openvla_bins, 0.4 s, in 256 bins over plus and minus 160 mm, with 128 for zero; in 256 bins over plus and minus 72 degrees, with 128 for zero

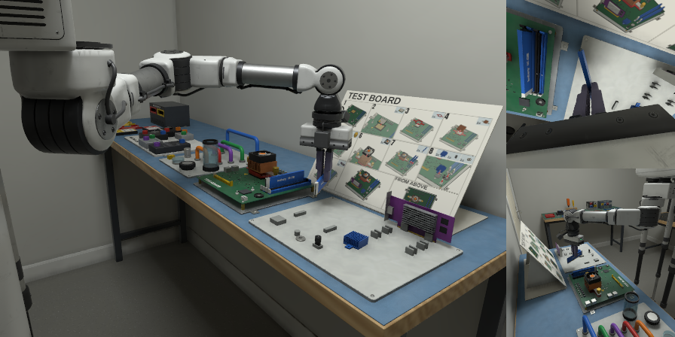R 167 18 881, -1 96 29, 91 13 -40, 5. Base. Camera 353, 1 -96 -29

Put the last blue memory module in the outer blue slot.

99 118 161 127 155 136 0 128 128 128
